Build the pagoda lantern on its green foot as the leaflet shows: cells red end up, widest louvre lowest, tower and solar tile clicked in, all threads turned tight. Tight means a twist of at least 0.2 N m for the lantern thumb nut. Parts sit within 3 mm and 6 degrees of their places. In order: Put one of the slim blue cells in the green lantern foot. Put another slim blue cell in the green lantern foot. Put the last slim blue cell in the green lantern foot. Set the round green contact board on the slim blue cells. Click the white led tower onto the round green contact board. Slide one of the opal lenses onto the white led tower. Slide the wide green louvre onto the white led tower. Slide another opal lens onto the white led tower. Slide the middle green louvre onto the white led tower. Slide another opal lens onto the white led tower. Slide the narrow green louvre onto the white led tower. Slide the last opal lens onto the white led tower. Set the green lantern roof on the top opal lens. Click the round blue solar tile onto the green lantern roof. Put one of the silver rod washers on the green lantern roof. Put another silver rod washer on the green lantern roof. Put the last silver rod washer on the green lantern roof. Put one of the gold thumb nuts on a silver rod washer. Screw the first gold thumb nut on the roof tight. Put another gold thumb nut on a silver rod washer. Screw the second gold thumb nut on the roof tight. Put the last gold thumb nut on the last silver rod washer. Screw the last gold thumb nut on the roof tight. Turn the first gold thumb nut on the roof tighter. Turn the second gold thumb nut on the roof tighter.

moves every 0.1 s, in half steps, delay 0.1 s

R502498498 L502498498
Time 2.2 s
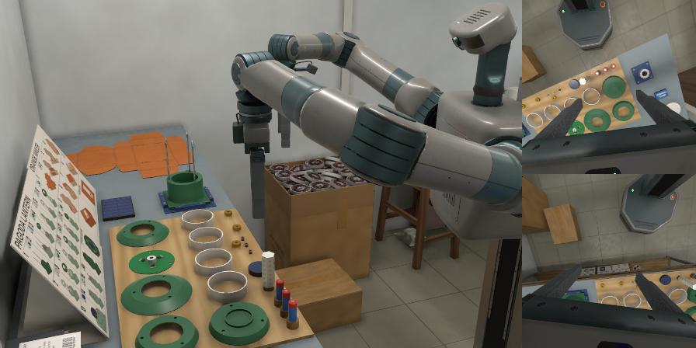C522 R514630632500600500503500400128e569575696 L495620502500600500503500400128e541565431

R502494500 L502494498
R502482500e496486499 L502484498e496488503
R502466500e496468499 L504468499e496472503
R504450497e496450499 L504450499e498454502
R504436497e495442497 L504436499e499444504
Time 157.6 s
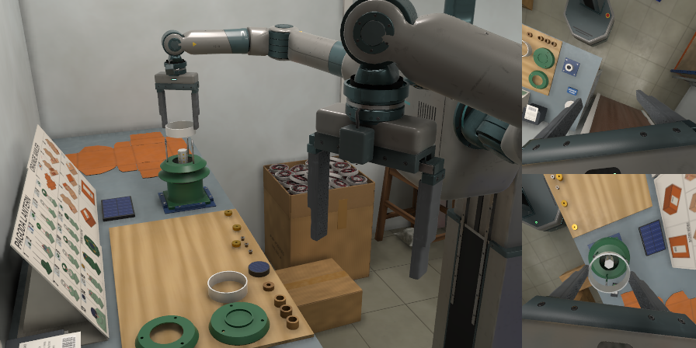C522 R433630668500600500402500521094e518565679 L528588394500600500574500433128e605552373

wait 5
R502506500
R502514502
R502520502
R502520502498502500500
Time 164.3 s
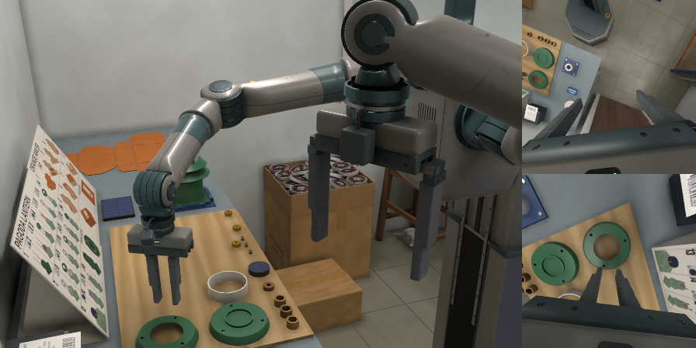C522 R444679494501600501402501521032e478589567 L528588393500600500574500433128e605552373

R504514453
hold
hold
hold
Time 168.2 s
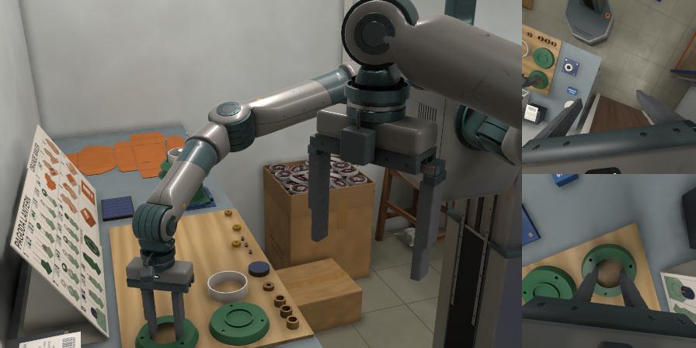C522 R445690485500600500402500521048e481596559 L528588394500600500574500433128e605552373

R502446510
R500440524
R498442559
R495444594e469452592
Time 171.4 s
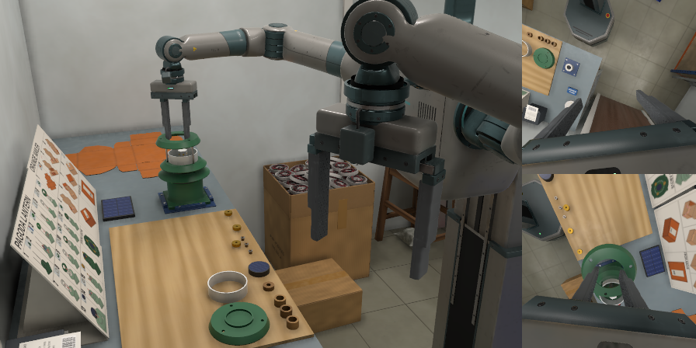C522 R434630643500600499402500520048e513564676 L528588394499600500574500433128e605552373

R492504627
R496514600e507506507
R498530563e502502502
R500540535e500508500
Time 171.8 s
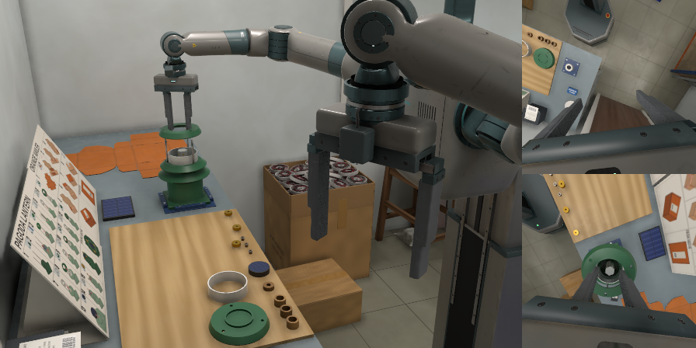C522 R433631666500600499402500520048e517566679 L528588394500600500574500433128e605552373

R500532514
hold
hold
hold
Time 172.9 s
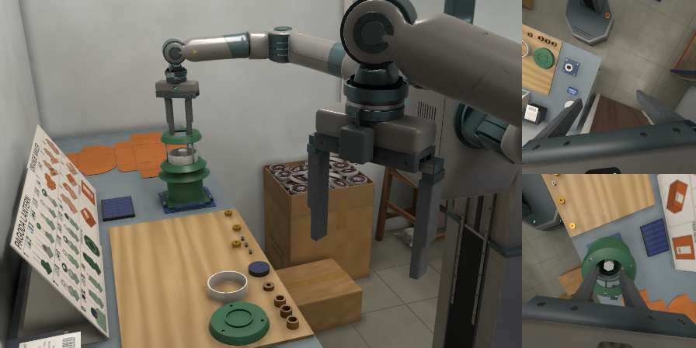C522 R433637669500600500402500520048e518567680 L528588394500600500574500433128e605552373

hold
hold
hold
hold
hold
hold
hold
hold
hold
hold
hold
hold
hold
R502498500
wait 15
R504504499
R504510497
R504514497
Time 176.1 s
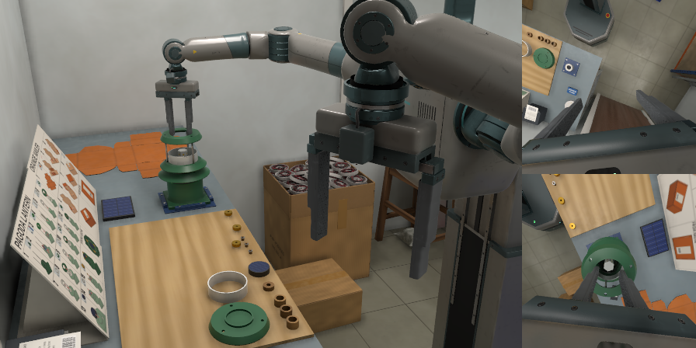C522 R433637669500600500402500520048e518568680 L528588394500600500574500433128e605552373

R502514500
R502512500
R502512500
hold
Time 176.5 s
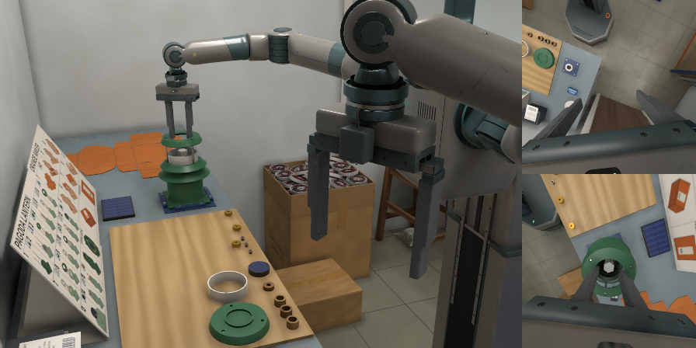C522 R433639668500600500402500520048e517568680 L528588394500600500574500433128e605552373

hold
hold
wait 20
R502514500
R502530500
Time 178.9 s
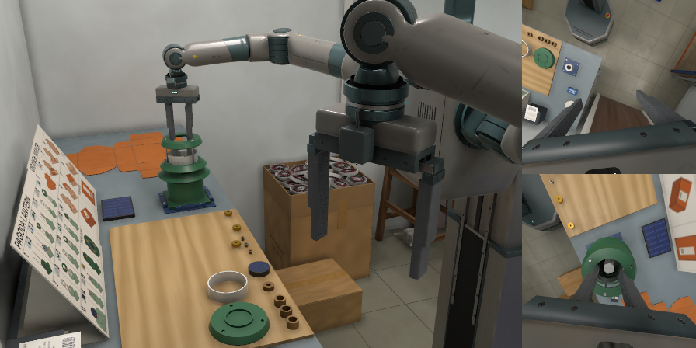C522 R432641668500600500402500520048e517569680 L528588394500600500574500433128e605552373

R504550499
R504558499500498500500
R504552499
R502538500
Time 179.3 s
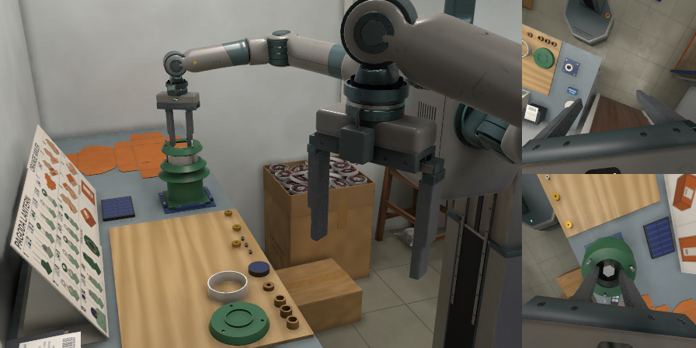C522 R433649668500600500402500520048e517571679 L528588394500600500574500433128e605552373

R502520500
hold
hold
hold
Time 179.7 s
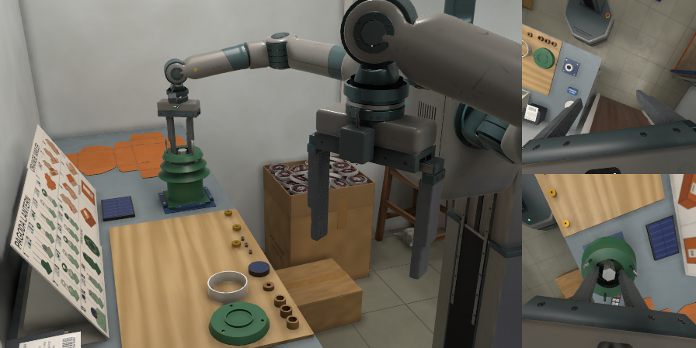C522 R433652668500600500402500520048e516572679 L528588394499600500574500433128e605552373

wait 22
R502500500
hold
R502498500
hold
hold
hold
hold
R502498500500500500492
hold
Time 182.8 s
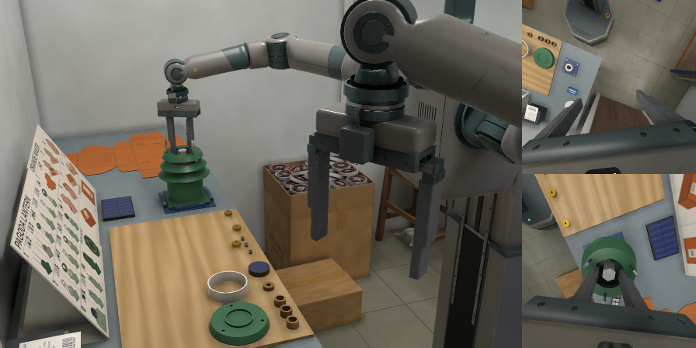C522 R433652668500600500402500520048e517572679 L528588394500600500574500433128e605552373

hold
hold
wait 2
R504480499
R502458500
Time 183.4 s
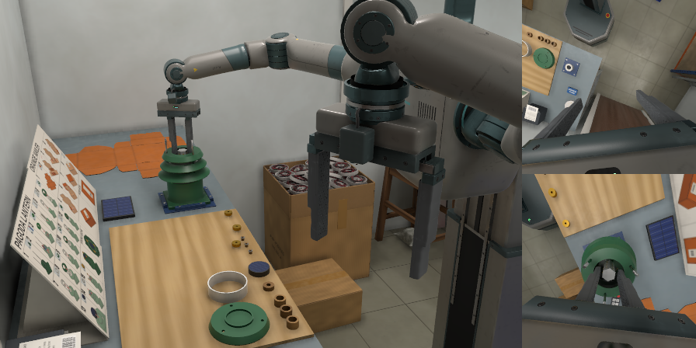C522 R432652668500600500402500520040e516572679 L528588394500600500574500433128e605552373

R502418500
R503392495e502462498
R510388476e504462499
R518408450
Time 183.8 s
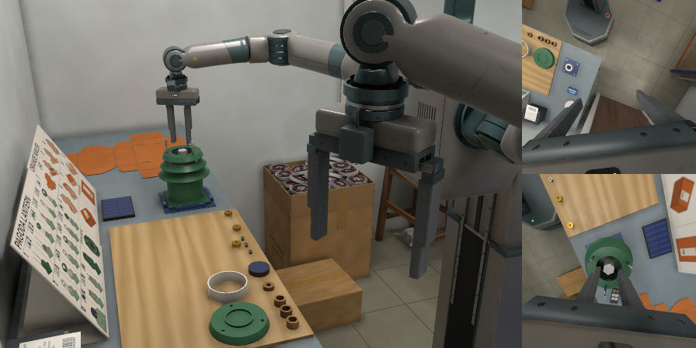C522 R433638668500600500402500520040e518567680 L528588394500600500574500433128e605552373

R530444414
R538474386
R543496367
R546506361
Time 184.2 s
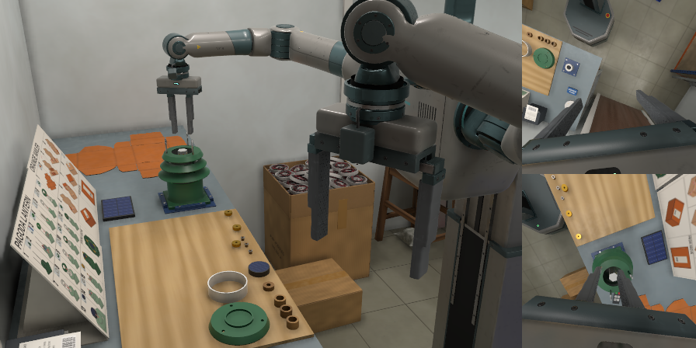C522 R437631655500600500402500520040e518566680 L528588394500600500574500433128e605552373

R548518358
R548528358e472496478
R546542361
R544548363498500498540
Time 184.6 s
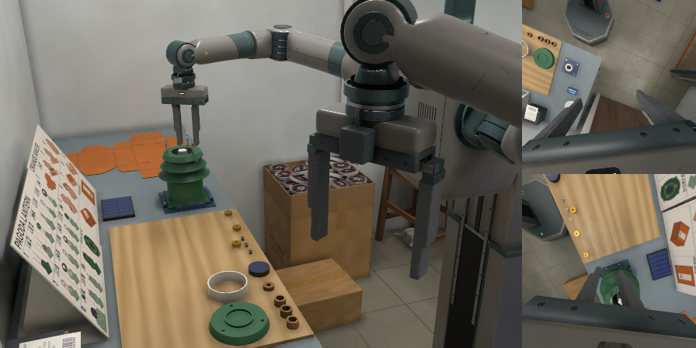C522 R444635630500600501402500520040e515565677 L528588394500600500574500433128e605552373

R545556365498500500540
R545558365498500500540
R545558367498500500540e445504448
R545558367498500498530
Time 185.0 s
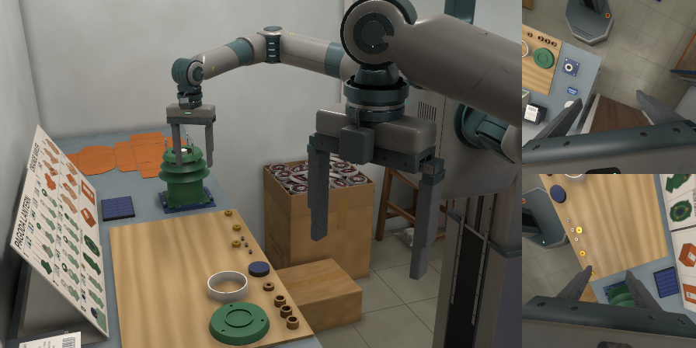C522 R451644608500600501402499520109e507567671 L528588394500600500574500433128e605552373

R545556369
R545556367
R545558369
R543558369
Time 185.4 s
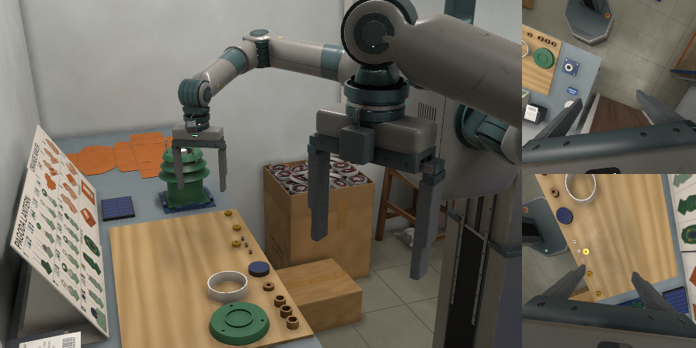C522 R457653587500600501402500520110e497568660 L528588394500600500574500433128e605552373

R543558369e434522405
R543556367e434524395
R545556367e437528389
R545558369e442532384
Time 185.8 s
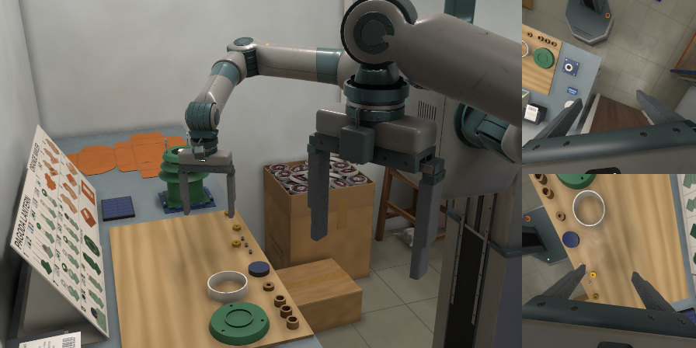C522 R464663565500600501402500520110e486572644 L528588394500600500574500433128e605551373

R545558369
R543556369
R544556371
R540554376
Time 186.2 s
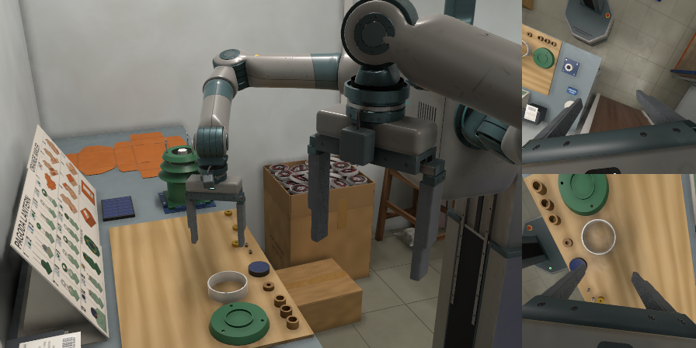C522 R470672544501600501402500520110e478578624 L528588394500600500574500433128e605552373

R534546397
R528534422
R517518455
hold
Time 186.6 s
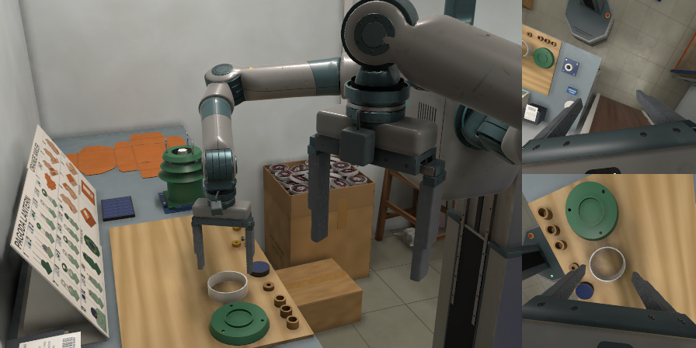C522 R475678530501600501402500520110e475583612 L528588393500600500574500433128e605552373

hold
hold
hold
hold
hold
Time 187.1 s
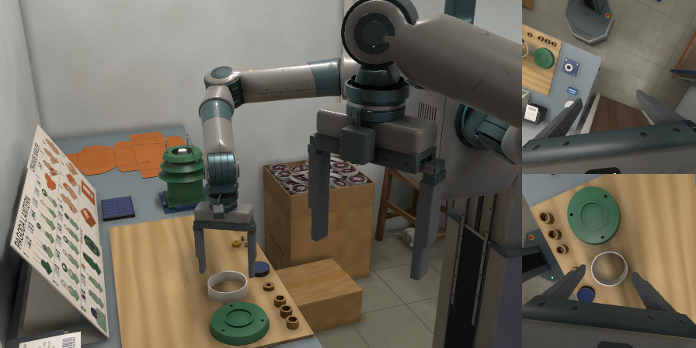C522 R475679529500600500402500520110e475584609 L528588394499600500574500433128e605552373

hold
R501500506
hold
hold
hold
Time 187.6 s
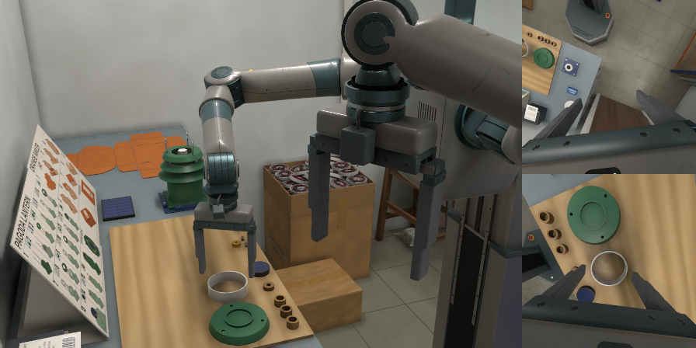C522 R475679529500600500402500520110e475584610 L528588394500600500574500433128e605552373

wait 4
R500508502
R500520502500500502500
R500530502e500516488
R502536502e500518490
R502536502
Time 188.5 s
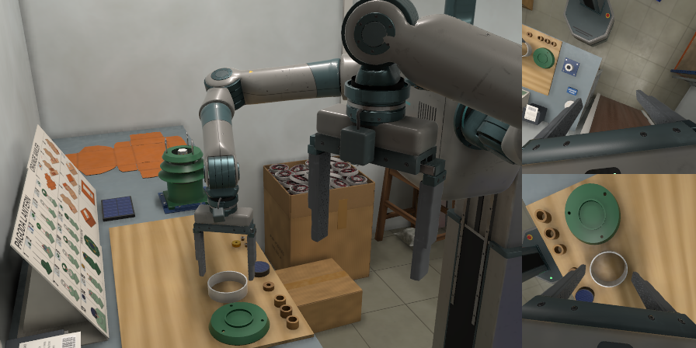C522 R475683529500600500402500520110e475586609 L528588394500600500574500433128e605552373

R502530502
R500520502
hold
R502502502
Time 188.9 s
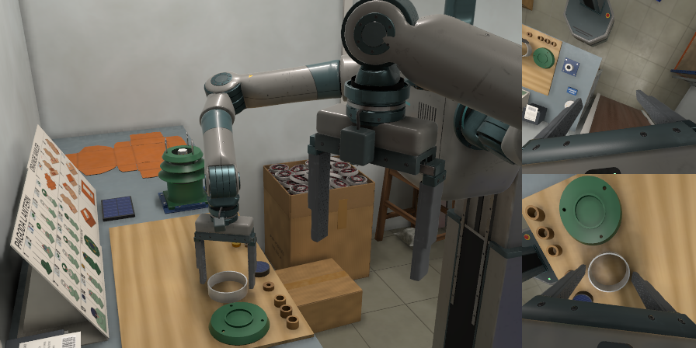C522 R475687529500600500402500520110e475589608 L528588394500600500574500433128e605552373

hold
R502498502500500500460
R502498502500500500460
R502498502500500500460
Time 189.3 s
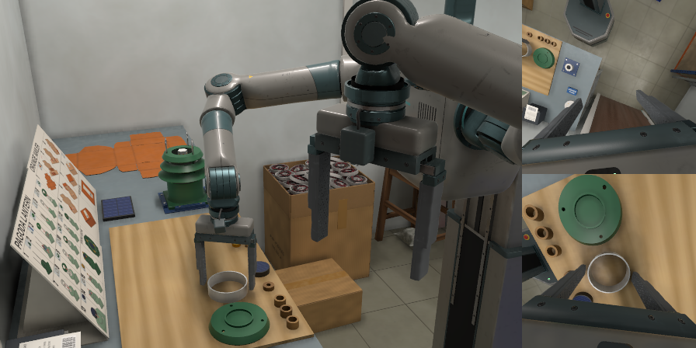C522 R475688529500600500402500520095e475589608 L528588394499600500574500433128e605552373

R500500502498500500490
R502500502498500500490
R500498502500500500490
hold
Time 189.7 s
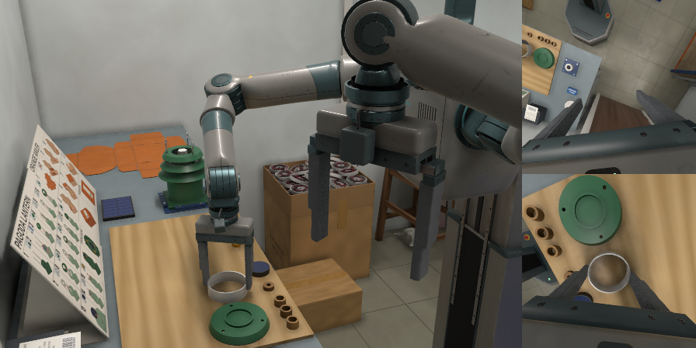C522 R475688529500600500402500520095e475589608 L528588394499600500574500433128e605552373

R500500502500500500500
hold
hold
R503498504
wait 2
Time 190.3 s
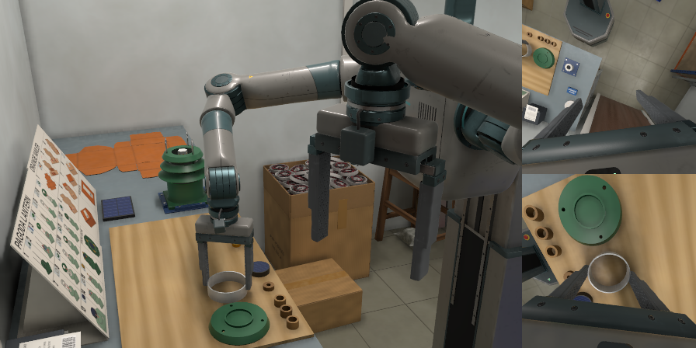C522 R475688529500600500402500520095e475589608 L528588394500600500574500433128e605552373

hold
R502482502
R500464502
R499448508
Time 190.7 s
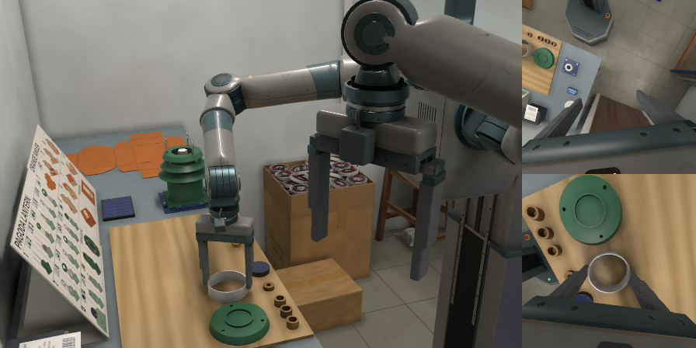C522 R475687529500600500402500520095e475589608 L528588394500600500574500433128e605552373

R495442521
R486438551
R475438585
R466438613e523454606
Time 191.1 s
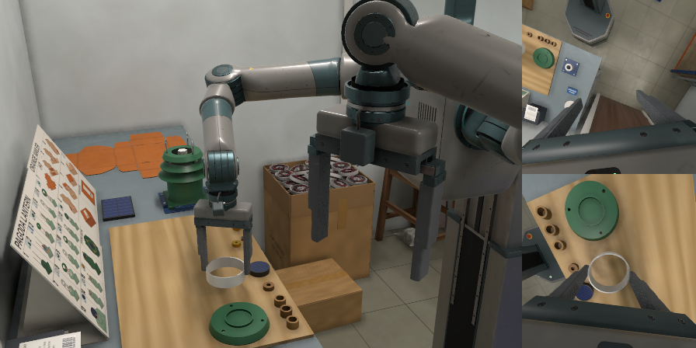C522 R473676535499600500402499520095e476582616 L528588393500600500574500433128e605552373

R464438626e531452616
R463438632e538454619
R461440632e545460614
R461438632502502500500e551464613
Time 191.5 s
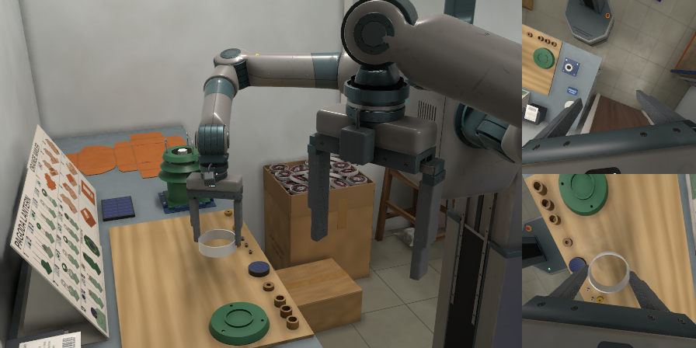C522 R467667555500600499402500520095e482575636 L528588394500600500574500433128e605552373

R461438632e554466605
R461438634e559472602
R461438634e563470597
R461438634
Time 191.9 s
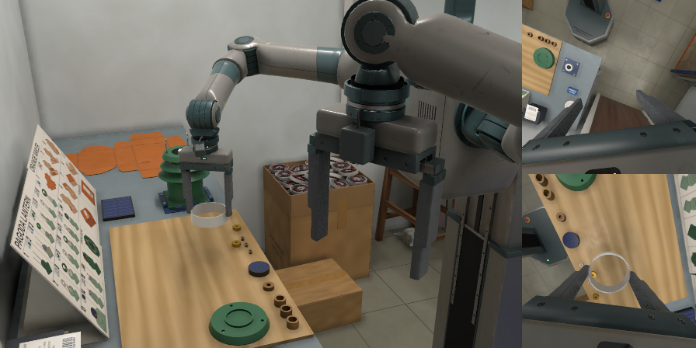C522 R461658573500600500402500520095e489570649 L528588394499600500574500433128e605552373

R461438632
R461438632
R463438632500502500500
R461438632
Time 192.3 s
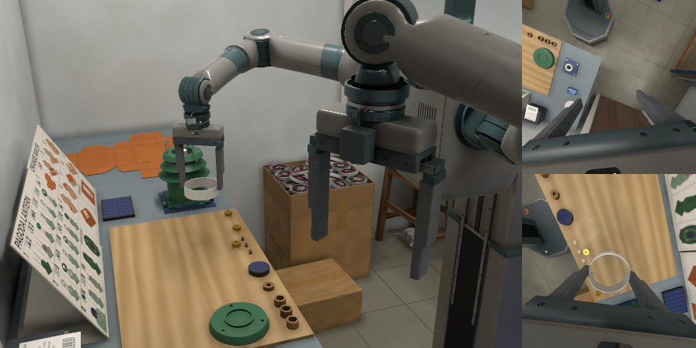C522 R454647597500600500402500520095e503567667 L528588394499600500574500433128e605552373

R463438632e555488554
R461440632e548486543
R461438632
R461440632
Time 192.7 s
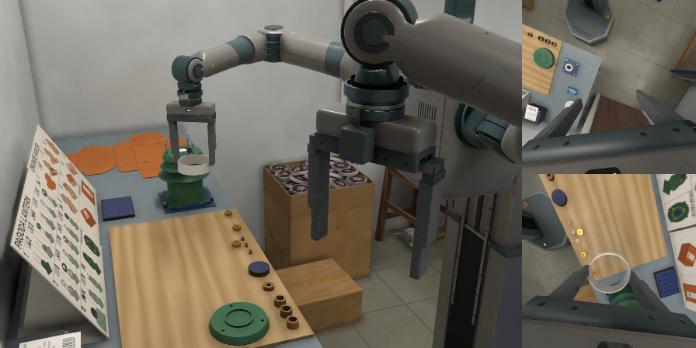C522 R448638618500600499402500521095e512565675 L528588394499600500574500433128e605552373

R461440634
R461448636
R461456636
R460472640502502500500
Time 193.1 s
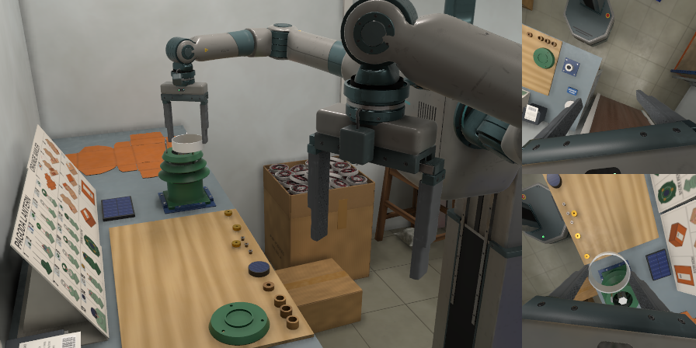C522 R441629640500600499402500521095e517565679 L528588394500600500574500433128e605552373

R460482640e502496502
R461494634e495496497
R465500621e491498493
R474510591e491504493
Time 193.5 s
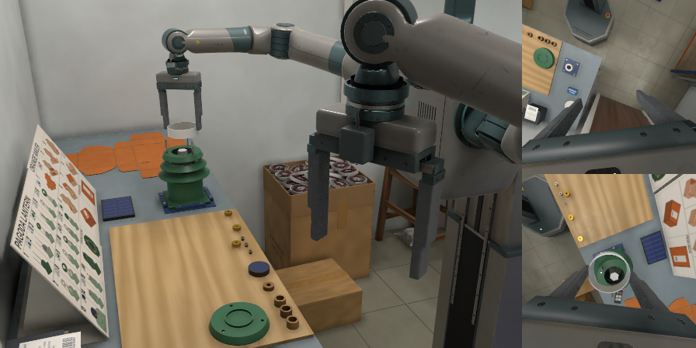C522 R435627661501600499402501522095e518565680 L528588394499600500574500433128e605552373

R483518559e491506493
R491516530e495506495
Re491500493
hold
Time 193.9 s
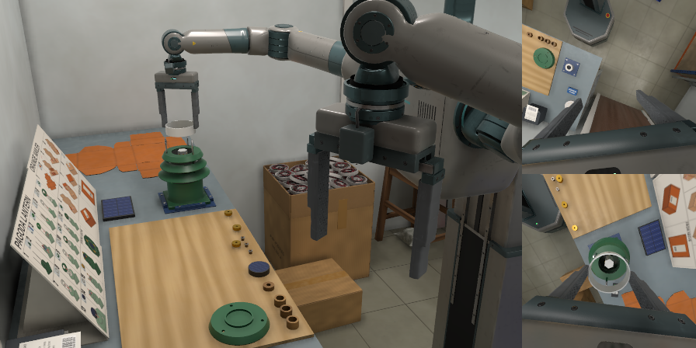C522 R432630669500600499402500522095e517565679 L528588394500600500574500433128e605552373

R502498500
hold
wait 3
R504498497
hold
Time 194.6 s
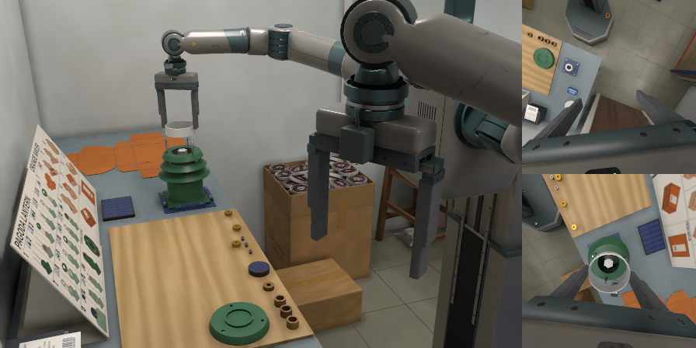C522 R432630669500600500402500522095e517565679 L528588394500600500574500433128e605552373

hold
R504496497
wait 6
R502506500
R504516499
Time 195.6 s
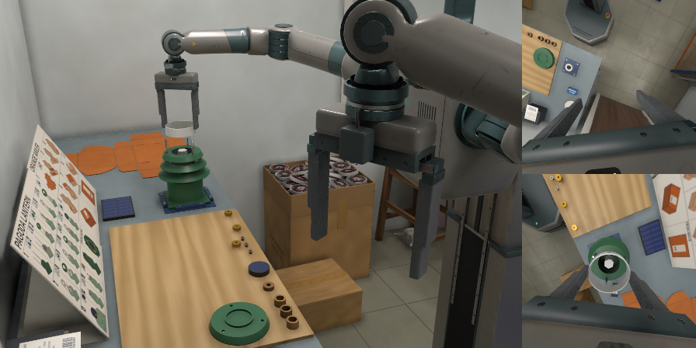C522 R432630669500600500402500522095e517565679 L528588394500600500574500433128e605552373

R504520499
R504522499
R502524500
R502534500
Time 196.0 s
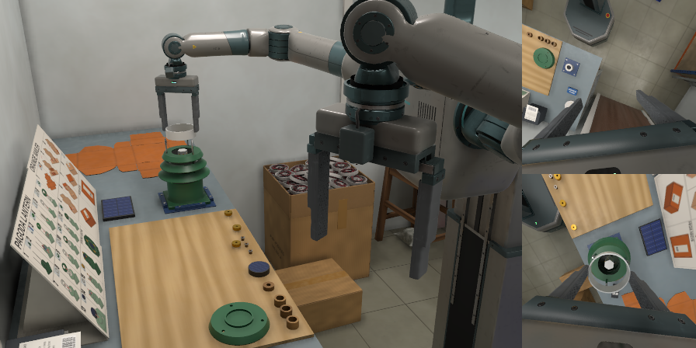C522 R433633669500600500402500522095e517566680 L528588394500600500574500433128e605552373

R502548502
R502560502
R502556502
R504542499
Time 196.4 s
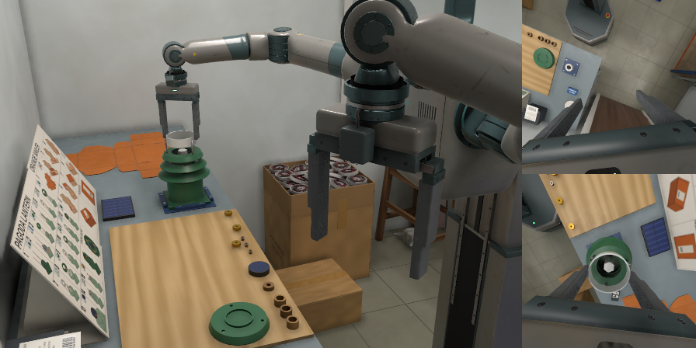C522 R433641669500600500402500522095e517569679 L528588394500600500574500433128e605552373

R504522499
hold
hold
R502500500
